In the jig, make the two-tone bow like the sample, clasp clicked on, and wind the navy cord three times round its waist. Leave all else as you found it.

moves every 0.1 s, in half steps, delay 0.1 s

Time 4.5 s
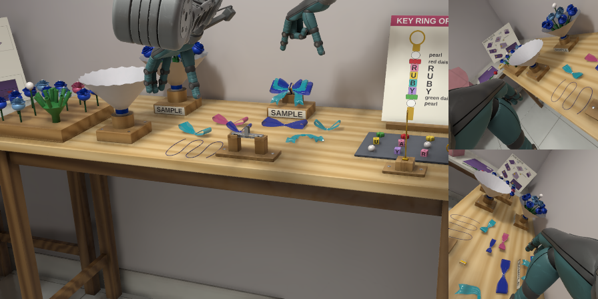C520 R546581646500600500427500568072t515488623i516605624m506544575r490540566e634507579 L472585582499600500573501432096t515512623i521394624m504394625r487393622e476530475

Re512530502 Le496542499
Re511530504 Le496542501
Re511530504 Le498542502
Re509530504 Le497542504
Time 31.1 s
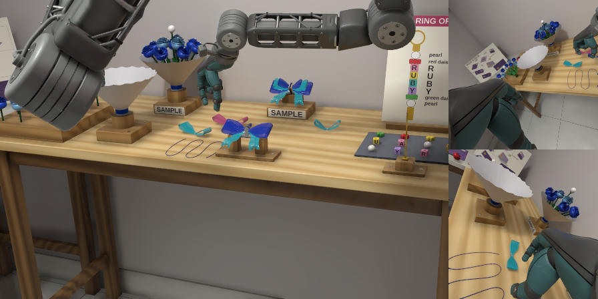C520 R488611637500600499452500588029t515517624i515577625m506543574r490541566e590558601 L434570560500600500538500407096t515512623i521394624m504394625r487393622e445547450

R488518520500566498500
R488518520500564498500e422512474
R488518520500564500500e426500493
R490518518500564500500e429488518
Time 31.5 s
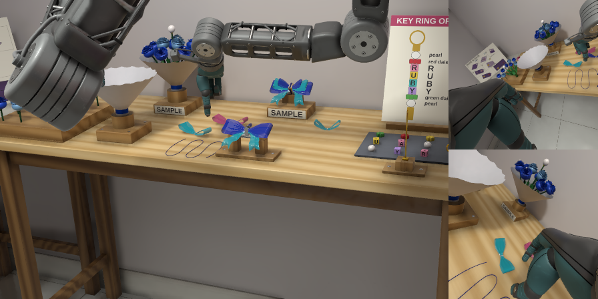C520 R485615642499600499504501600029t515516624i515577625m506543574r490541566e575563592 L434570560500600500538500407096t515512623i521394624m504394625r487393622e445547450

R490518520500564498500e426482522
R489518522500566498500e419482508
R488518520500566500500e413480495
R490518518500560500500e418476494
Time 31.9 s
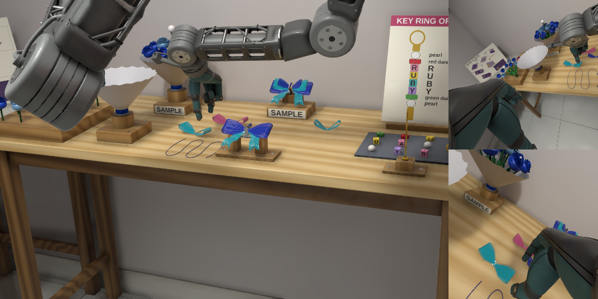C520 R483619646500600500551500586029t515516624i515577625m506543574r490541566e559560595 L434570560500600500538500407096t515512623i521394624m504394625r487393622e445547450

R494510511500536500500e447480498
Re482492500
R502502500500502500500
hold
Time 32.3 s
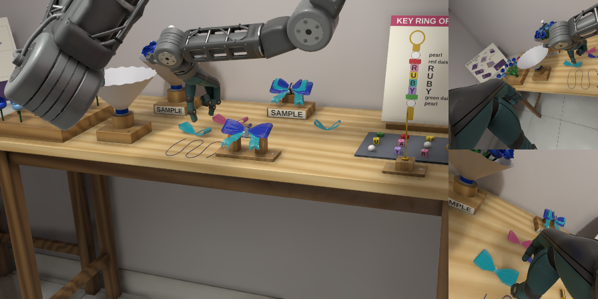C520 R482621648500600500568500573029t515516624i515577625m506543574r490541566e547556594 L434570560500600500538500407096t515512623i521394624m504394625r487393622e445547450

hold
R500518502
R501536504
R499538504500500498500
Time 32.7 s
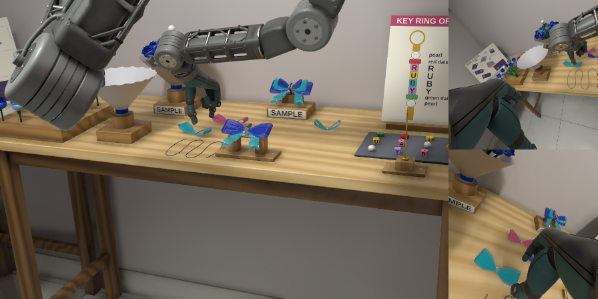C520 R482623648500600500569500573029t515516624i515577625m506543574r490541566e547556594 L434570560500600500538500407096t515512623i521394624m504394625r487393622e445547450

R500530502
R498524500
R500520500
hold
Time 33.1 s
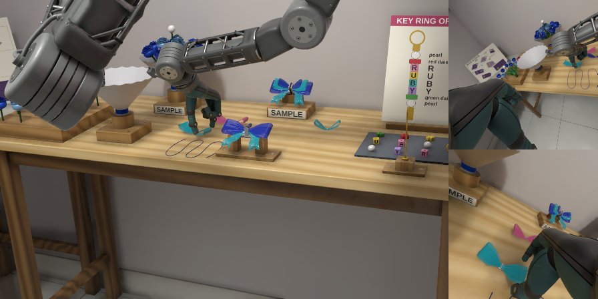C520 R482630649501600500569500573029t515516624i515577625m506543574r490541566e544555594 L434570560500600500538500407096t515512623i521394624m504394625r487393622e445547450

R500504502
hold
R500500500
Rt500506500i500496500
hold
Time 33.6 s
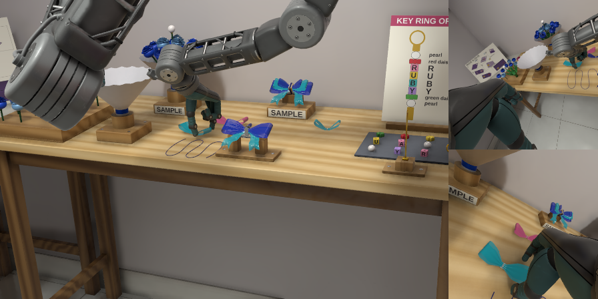C520 R481631649500600500569500573029t515516624i515577625m506543574r490541566e543555594 L434570560500600500538500407096t515512623i521394624m504394625r487393622e445547450

Ri500496500
Rt500504500i500496500
Rt500504500i500496500
Rt500504500i500496500
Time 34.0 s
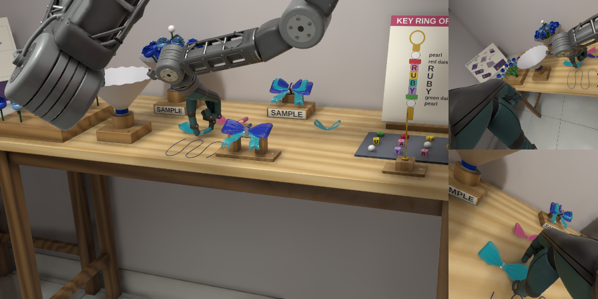C520 R482631649501600500569500573021t515522624i515573625m506543574r490541566e543555594 L434570560500600500538500407096t515512623i521394624m504394625r487393622e445547450

Rt500504500i500496500
Rt500504500i500496500
Rt500505500i500496500
Rt500503499i500497499
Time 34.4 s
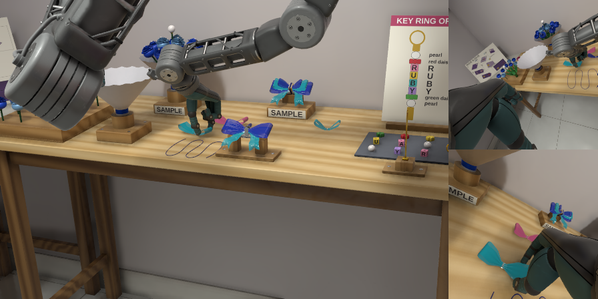C520 R482631649501600500569500573015t515526625i515569625m506543574r490541566e543555594 L434570560500600500538500407096t515512623i521394624m504394625r487393622e445547450

Rt500506498i500493498m500500497r500500497
hold
Rt501508498i501493499m500500497r500500497
Rm500500497r500500497
